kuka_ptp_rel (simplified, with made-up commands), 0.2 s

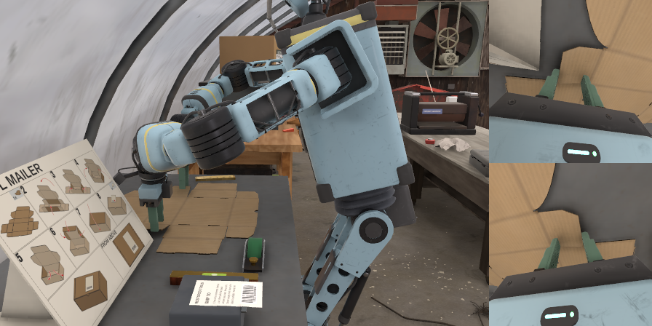R joints 105 20 -119 85 96 -54 55, 494 -91 32, -2 12 -99, 11 -99 -12, 43. L joints 77 52 -81 101 73 -73 55, 455 258 32, 2 -13 -99, 11 -99 13, 43. Torso joints 477. Base. Camera 46 1244 446, 17 -96 -24, -98 -17 0

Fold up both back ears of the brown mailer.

R: PTP_REL {A1 -0.08, A2 3.57, A3 2.79, A4 1.95, A5 3.41, A6 1.94, A7 -3.93}
R: GRIP(40.5)
L: PTP_REL {A1 -1.50, A2 3.97, A3 2.53, A4 4.34, A5 0.68, A6 5.61, A7 0.25}
L: GRIP(40.4)
